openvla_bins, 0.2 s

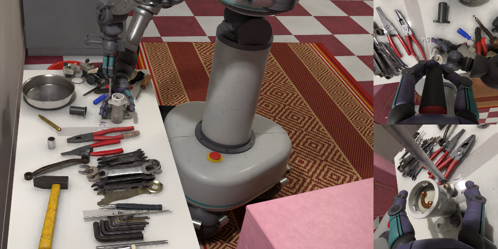R -193 -39 1386, -5 91 -42, -91 13 40, 83, tips 0 -49 96, 8 48 97, -8 48 97. L -207 -142 1328, -13 81 58, 5 -58 82, 7, tips 0 10 95, 8 -5 94, -8 -12 96. Camera 838, 11 -81 -58

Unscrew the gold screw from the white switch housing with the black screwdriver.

128 128 128 128 128 128 255 128 128 128 128 128 128 128 128 128 129 127 129 118 200 180 0 128 128 128 128 128 128 128 128 128
